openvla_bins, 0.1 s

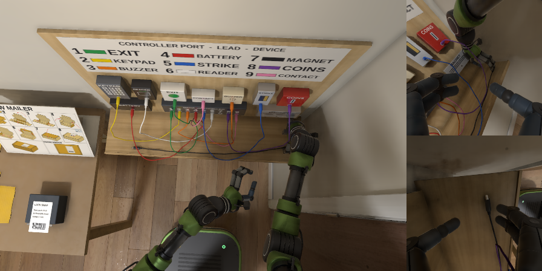R 349 14 1249, 2 22 98, -5 97 -22, 61, tips 0 -31 131, 12 47 147, -12 46 147. L 179 145 1087, 67 -65 35, 42 73 54, 48, tips 0 33 130, 12 -32 131, -12 -32 131. Base. Camera 1268, -2 -22 -98

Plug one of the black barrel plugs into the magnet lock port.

127 131 124 128 128 128 108 128 128 128 128 128 128 128 128 128 128 128 128 128 128 128 98 128 128 128 128 128 128 128 128 128 128 128 128
